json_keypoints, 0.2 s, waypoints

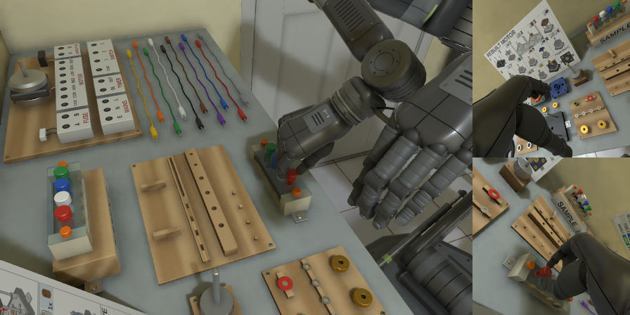R 503 -183 71, 1 -27 -96, 99 -16 5, 8, tips 15 31 124, 15 61 125, 6 45 63, -10 43 56, -22 41 51. L 531 12 240, 0 0 -100, -100 0 0, 96, tips 15 12 123, 21 -106 124, 4 -106 125, -13 -107 122, -28 -104 102. Camera 825 158 517, -39 -63 -67, -86 51 2
{"right": {"points": [501.7, -150.8, 186.6, 489.0, -180.8, 70.3, 516.2, -185.1, 71.7], "thumb": [15.2, 30.5, 123.7], "index": [15.4, 61.5, 125.4], "middle": [6.2, 44.8, 62.8], "ring": [-9.9, 42.9, 55.6], "little": [-21.7, 41.5, 51.0]}, "left": {"points": [531.1, 12.0, 360.0, 472.8, 12.2, 240.1, 588.8, 12.2, 239.8], "thumb": [15.0, 12.0, 123.1], "index": [21.1, -105.6, 124.2], "middle": [3.9, -106.2, 125.3], "ring": [-12.6, -106.9, 121.5], "little": [-28.2, -104.4, 102.2]}}

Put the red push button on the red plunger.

{"right": {"points": [501.5, -150.6, 182.4, 492.7, -181.0, 66.2, 512.4, -184.1, 67.2], "thumb": [15.3, 38.0, 121.6], "index": [16.5, 53.5, 123.0], "middle": [6.1, 44.9, 62.7], "ring": [-10.0, 43.2, 55.4], "little": [-21.1, 40.7, 51.2]}, "left": {"points": [531.3, 11.8, 360.0, 472.9, 12.1, 240.1, 588.9, 12.1, 239.8]}}
